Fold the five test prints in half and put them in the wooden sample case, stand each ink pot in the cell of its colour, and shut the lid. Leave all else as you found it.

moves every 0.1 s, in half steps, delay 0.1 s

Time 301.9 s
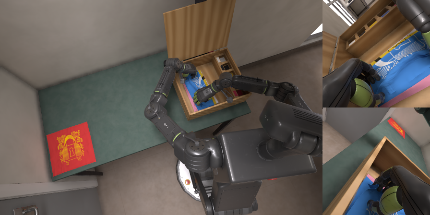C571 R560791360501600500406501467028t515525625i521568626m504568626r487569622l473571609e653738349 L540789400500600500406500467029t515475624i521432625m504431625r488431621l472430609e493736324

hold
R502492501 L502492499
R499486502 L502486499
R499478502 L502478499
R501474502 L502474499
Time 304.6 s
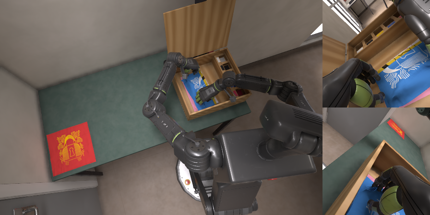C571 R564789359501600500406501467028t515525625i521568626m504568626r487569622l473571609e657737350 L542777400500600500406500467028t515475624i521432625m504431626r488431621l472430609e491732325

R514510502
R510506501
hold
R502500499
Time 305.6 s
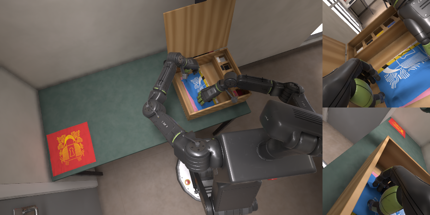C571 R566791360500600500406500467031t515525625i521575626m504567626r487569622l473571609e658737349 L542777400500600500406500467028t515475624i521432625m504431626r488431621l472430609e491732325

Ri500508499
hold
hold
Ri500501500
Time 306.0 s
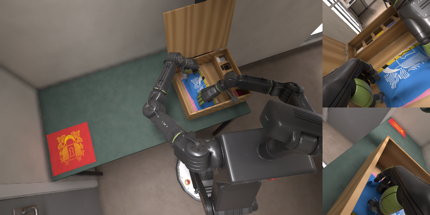C571 R566791360500600500406500467036t515525625i521586625m504566625r487569622l473571609e658737349 L542777400500600500406500467028t515475624i521432625m504431626r488431621l472430609e491732325

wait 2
R502492499
R502488499
R502482501
R502476501
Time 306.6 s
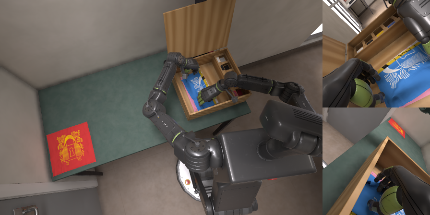C571 R566789360501600500406501467036t515525625i521587626m504566625r487569622l473571609e659737349 L542777400500600500406500467028t515475624i521432625m504431626r488431621l472430609e491732325

R499472504
R498472506
R498474508
R497476510
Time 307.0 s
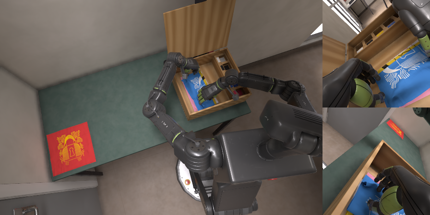C571 R566784361500600500406500467036t515525625i521587626m504566625r487569622l473571609e658735351 L542777400500600500406500467028t515475624i521432625m504431626r488431621l472430609e491732325

R497482510
R498488506
R499494502
hold
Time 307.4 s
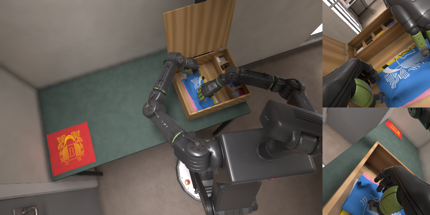C571 R565781363500600500406500467036t515525625i521587626m504566625r487569622l473571609e657733352 L542777400500600500406500467028t515475624i521432625m504431626r488431621l472430609e491732325

hold
R497498495t500493500i500488500m500509500r500507500l500507500
R495498490
R490502486
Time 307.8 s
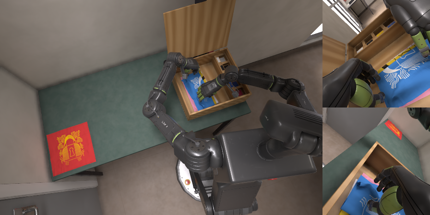C571 R564781363500600500406500467038t515523625i521581626m504570626r487572622l473574609e657733352 L542777400500600500406500467028t515475624i521432625m504431626r488431621l472430609e491732325

R486504483i500497500
R487508481
R491512483
R496516486
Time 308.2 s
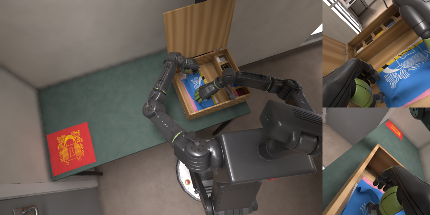C571 R561782360500600500406500467042t515519625i521575626m504575626r487576622l473578609e655734352 L542777400500600500406500467028t515475624i521432625m504431626r488431621l472430609e491732325

R500516492
R502512494
R501510496
hold
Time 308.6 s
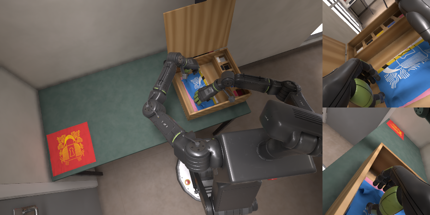C571 R561786358500600500406500467042t515519625i521575626m504575626r487576622l473578609e654736350 L542777400500600500406500467028t515475624i521432625m504431626r488431621l472430609e491732325

hold
hold
R501506496
R501514496501500498500e496500501
R501518498e496500501
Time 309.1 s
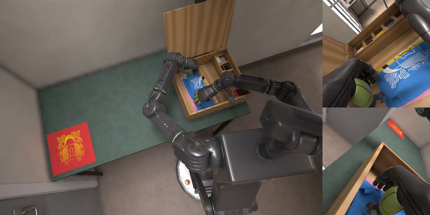C571 R561788358501600500406501467042t515519625i521575626m504575626r487576622l473578609e654737350 L542777400500600500406500467028t515475624i521432625m504431626r488431621l472430609e491732325

R502518501
R502520499
R501516498
R501508498
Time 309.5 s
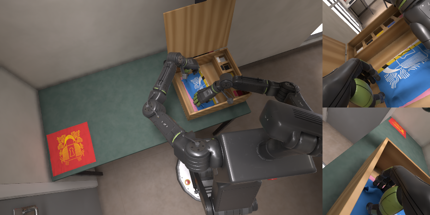C571 R561792358501600500406501467042t515519625i521575626m504575626r487576622l473578609e653738349 L542777400500600500406500467028t515475624i521432625m504431626r488431621l472430609e491732325

hold
hold
R502498499
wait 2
R501500498
R501502498
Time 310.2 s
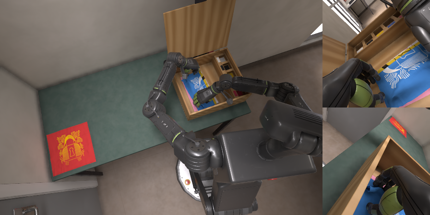C571 R561793358501600500406501467042t515519625i521575626m504575626r487576622l473578609e653738349 L542777400500600500406500467028t515475624i521432625m504431626r488431621l472430609e491732325

hold
R502500499
R502500499
R502500499
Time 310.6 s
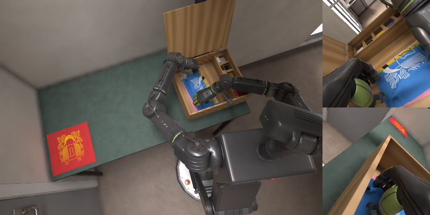C571 R561794358501600500406501467042t515519625i521575626m504575626r487576622l473578609e653739349 L542777400500600500406500467028t515475624i521432625m504431626r488431621l472430609e491732325

R501500498
R501502498
hold
hold
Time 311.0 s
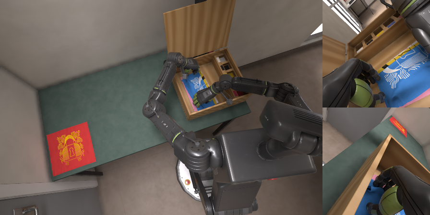C571 R561794358501600500406501467042t515519625i521575626m504575625r487576622l473578609e653739349 L542777400500600500406500467028t515475624i521432625m504431626r488431621l472430609e491732325

hold
Rm500501500
R501500498501500496500
R501502498
R501500498501500498500
R503500497
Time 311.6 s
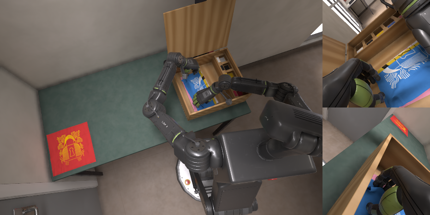C571 R561794358503600501406503467042t515519625i521575626m504575625r487576622l473578609e652738349 L542777400500600500406500467028t515475624i521432625m504431626r488431621l472430609e491732325

hold
R502502499
Rt500499499
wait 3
Ri500500499
Rt497483501
Rt497488502
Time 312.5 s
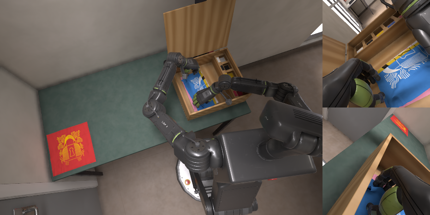C571 R561795358503600501406503467042t515518624i521575625m504575625r487576622l473578609e652738349 L542777400500600500406500467028t515475624i521432625m504431626r488431621l472430609e491732326

Rt497488502
Rt498489500
Rt498487498
Rt498487497
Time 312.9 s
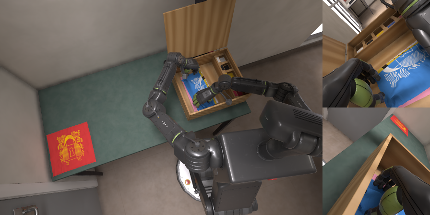C571 R561795358503600501406503467059t511501626i521575625m504575625r487576622l473578609e652738349 L542777400500600500406500467028t515475624i521432625m504431626r488431621l472430609e491732326

Rt499492498
hold
hold
hold
R502488499 L501492498
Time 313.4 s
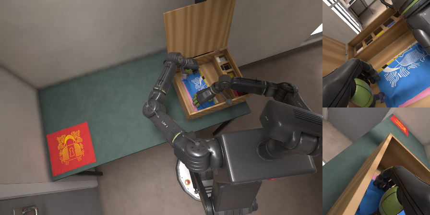C571 R561795358503600501406503467069t510491623i521575625m504575625r487576622l473578609e652739349 L542777400500600500406500467028t515475624i521432625m504431626r488431621l472430609e491732326

R502476499 L501484498
R502460501501500502500 L501474496
R504444501501500504500 L503468497
R503436503499500504500 L502462499
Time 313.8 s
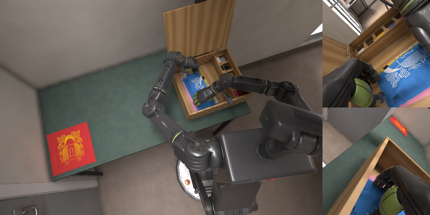C571 R561790359503600501406503467070t510491623i521575625m504576625r487576622l473578609e653737350 L541774400500600500406500467028t515475624i521432625m504431626r488431621l472430609e491731326

R503456503 L504474499
L502490499
R501498498
R501498498t503503501i500500501 Lt500503500i500497500m500498499r500497500l501497500
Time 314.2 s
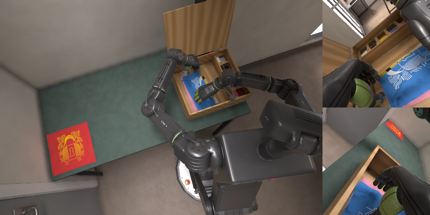C571 R561781359501600500406501467070t510491623i521575625m504576625r487576622l473578609e654734352 L542770400500600500406500467028t515475624i521432625m504431626r488431621l472430609e490729326

R501492498t505515501 L501494498t500507500i500493500m500493499r500493500l501492500
R500482500 L502490499m500494500
R500470500t503512500 L502482499
R498458501t501510500 L501476498
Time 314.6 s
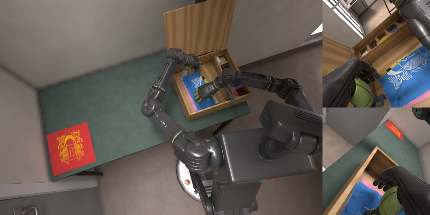C571 R561778360501600500406501467055t515505624i521575626m504576625r487576622l473578609e654732353 L542768400500600500406500467041t515481624i521425625m504425625r488425621l473422609e490728327

R497448503t500512500 L501472498
R495442503t500506500i500497499m500498499 L501468498
R495444503i500500499m500499500 L500468500
R497450503t500505500i500498500m500499500 L500472500
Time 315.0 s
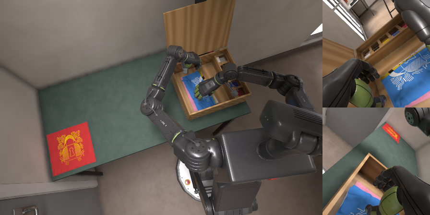C571 R559766361501600500406501467045t515514624i521573625m504575625r487576622l473578609e653727356 L541762401500600500406500467042t515481624i521425625m504425625r488424621l473422609e489726327

R498460501t501517497i500494499m500497499 L502478499
R500470500t500502500i500501500m500501500 L502484499
R501482498t500499500i500503500 L501490498
Ri500505501
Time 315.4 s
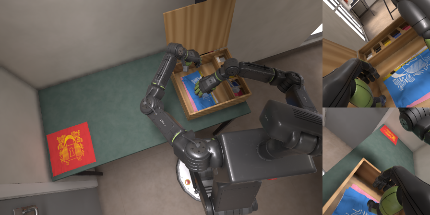C571 R559760361501600500406501467039t515520624i521573625m504575625r487576622l473578609e652724357 L541759401500600500406500466042t515481624i521425625m504425625r488424621l473422609e489725328

hold
hold
B500501500
B498504500
R501498498 B496510501
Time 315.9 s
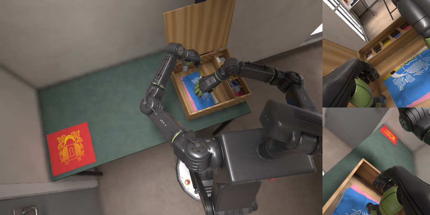C571 R558760361501600500406501467042t515518624i521575626m504575625r487576622l473578609e651724357 L541758401500600500406500467042t515481624i521425625m504425625r488424621l473422609e489725328

B493517501
B490524501
B487530501
B485536502
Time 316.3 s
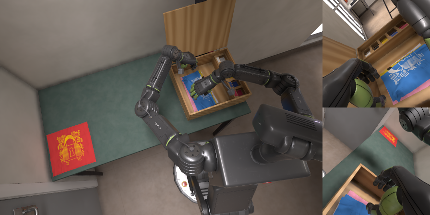C571 R549760356500600500406500467042t515518624i521575626m504575625r487576622l473578609e641724352 L532759395500600500406500466042t515481624i521425625m504425625r488424621l473422609e479725322

B483541502
B481546503
B479550503
B478554503
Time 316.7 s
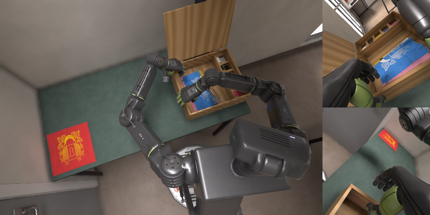C571 R530760345500600500406500466042t515518624i521575626m504575625r487576622l473578609e622724341 L512759384500600500406500465042t515481624i521425625m504425625r488424621l473422609e460725310

B477557503
B475560503
B474562503
B474562503
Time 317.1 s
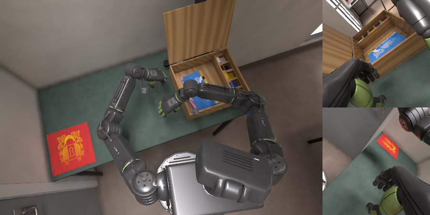C571 R508760332501600500406501465042t515518624i521575626m504575625r487576622l473578609e604724331 L490759371500600500406500465042t515481624i521425625m504425625r488424621l473422609e442725299

B474563503
B474563503
B474562503
B475560503
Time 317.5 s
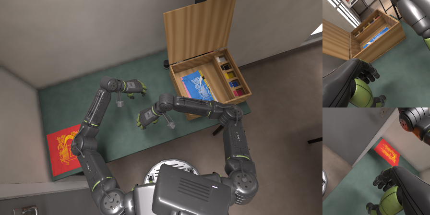C571 R477760314501600500407501464042t515518624i521575626m504575625r487576622l473578609e571724313 L459759353500600500407500464042t515481624i521425625m504425625r488424621l473422609e409725279

B476558503
B477556503
B479552503
B480548503
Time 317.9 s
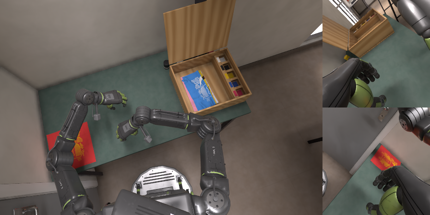C571 R456760301501600500407501463042t515518624i521575626m504575625r487576622l473578609e553724302 L438759340500600500407500463042t515481624i521425625m504425625r488424621l473422609e391725268

B482543502
B484538502
B487532502
B489526501
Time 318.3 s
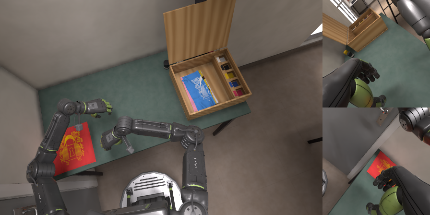C571 R439760291501600500407501463042t515518624i521575626m504575625r487576622l473578609e534724292 L420759329500600500407500462042t515481624i521425625m504425625r488424621l473422609e373725256

B491520501
B494514501
B497507500
hold
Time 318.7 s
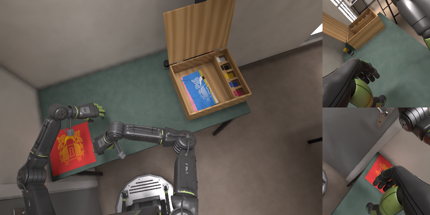C571 R432760286501600500407501462042t515518624i521575626m504575625r487576622l473578609e526724287 L412758325500600500407500462042t515481624i521425625m504425625r488424621l473422609e365725250

hold
hold
hold
hold
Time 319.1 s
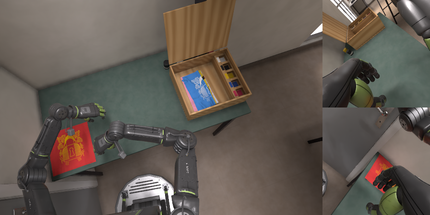C571 R432760286501600500407501463042t515518624i521575626m504575625r487576622l473578609e525724286 L413759325500600500407500462042t515481624i521425625m504425625r488424621l473422609e364725250

hold
hold
hold
hold
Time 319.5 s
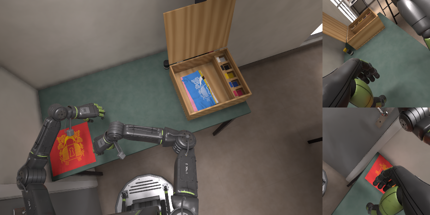C571 R432760286501600500407501463042t515518624i521575626m504575625r487576622l473578609e525724286 L413759325500600500407500462042t515481624i521425625m504425625r488424621l473422609e364725250

B501496505
B503486519
B505474534
B506469540
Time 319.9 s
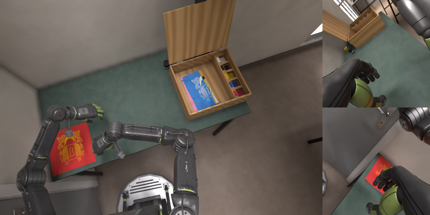C571 R431760286501600501409501457042t515518624i521575626m504575625r487576622l473578609e525724291 L410759323500600500410500457042t515481624i521425625m504425625r488424621l473422609e367725246

B505475532
B503488515
hold
hold
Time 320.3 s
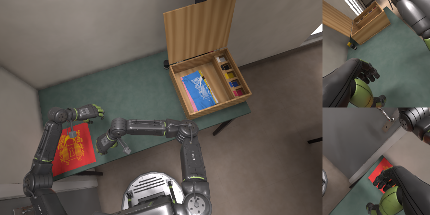C571 R435760288500600500412500452042t515518624i521575626m504575625r487576622l473578609e526724297 L412758324499600500412499452042t515481624i521425625m504425625r488424621l473422609e370725243

hold
hold
hold
hold
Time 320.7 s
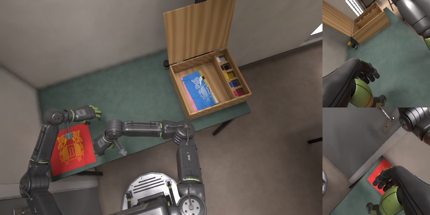C571 R433760286501600500412501452042t515518624i521575626m504575625r487576622l473578609e526724297 L409759323500600500412500452042t515481624i521425625m504425625r488424621l473422609e370725243

hold
hold
hold
R491502495500502500500 L494502498500502500500
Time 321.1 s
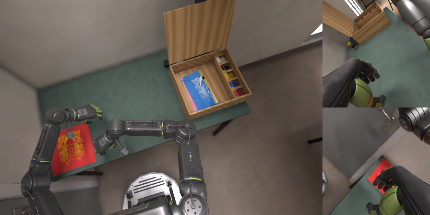C571 R433760287501600500412501452042t515518624i521575626m504575625r487576622l473578609e526724297 L410759323500600500412500452042t515481624i521425625m504425625r488424621l473422609e370725243

R478506496 L488506498500504500500
R466514494500504500500 L479514500500504500500
R454520492500508500500 L469520499500506500500
R443526489502510501500 L461528499500508500500
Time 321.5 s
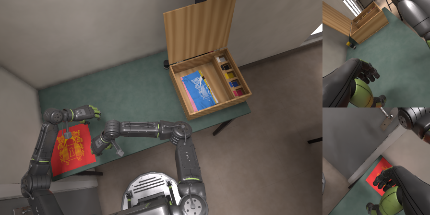C571 R426763286501600500410501456042t515518624i521575626m504575625r487576622l473578609e519725296 L405762323500600500411500455042t515481624i521425625m504425625r488424621l473422609e370725242

R439530488502510501500 L457532497502510501500
R439534488499510502500 L457536495502510501500
R441538488499510502500 L456538495499510502500
R445540488502510501500 L456540493499510502500
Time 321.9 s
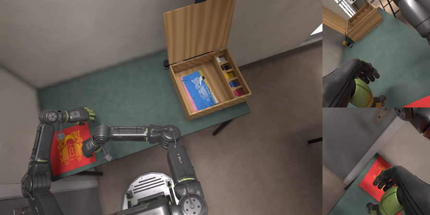C571 R412771283501600500407501463042t515518624i521575626m504575625r487576622l473578609e507729292 L395770323500600500407500462042t515481624i521425625m504425625r488424621l473422609e370726242

R447540488502510501500e447498482 L456540493500510500500
R450544487e450484487 L455544490500506500500
R451546489e451484483 L455546489
R457544489e453498475 L460546488
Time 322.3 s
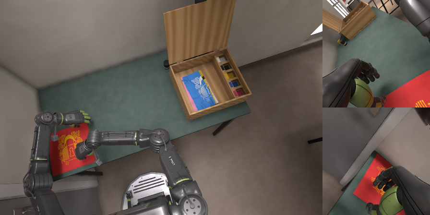C571 R401780281502600500406502467042t515518624i521575626m504575625r487576622l473578609e498728289 L386779321500600500406500467042t515481624i521425625m504425625r488424621l473422609e371727243

R466538490e459510471 L466540490
R477528493e470512474 L475530492
R487520496e479508481 L485520493
R493510496 L495508496
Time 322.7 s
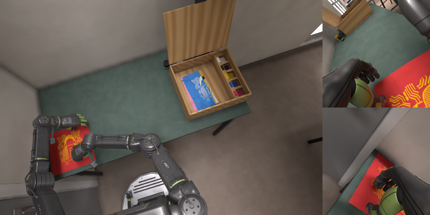C571 R394789280502600500406501467042t515518624i521575626m504575625r487576622l473578609e489729283 L378788320501600500406501467042t515481624i521425625m504425625r488424621l473422609e373728244

hold
L503496497
hold
hold
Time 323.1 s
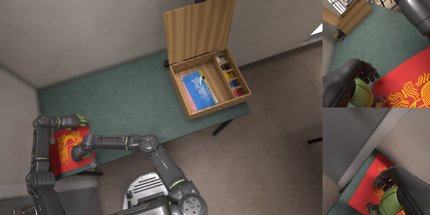C571 R393790280501600500406501467042t515518624i521575626m504575625r487576622l473578609e488729282 L378789319500600500406500467042t515481624i521425625m504425625r488424621l473422609e373728244

R504500499 L502500499
R504504499 L502502499
R502508499 L504506499
R502512499 L505512497501502502500
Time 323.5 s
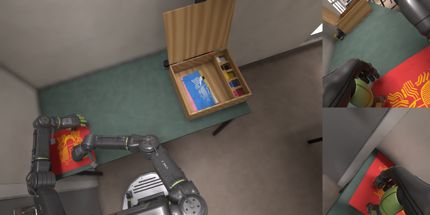C571 R393791280501600500406501467042t515518624i521575626m504575625r487576622l473578609e488730282 L378790320500600500406500466042t515481624i521425625m504425625r488424621l473422609e374728245

R502516499 L505516497
R504518499499502502500 L505516497
R505516497 L505514497
R504514499 L505512497
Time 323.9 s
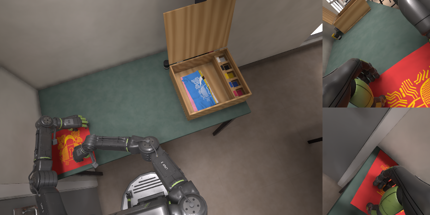C571 R394795280501600500406501467042t515518624i521575626m504575625r487576622l473578609e488731281 L378794320499600500405500467042t515481624i521425625m504425625r488424621l473422609e376729246

R502508499502500501500 L502508499
R502504499 L502504499
R502502499 L503500497
hold
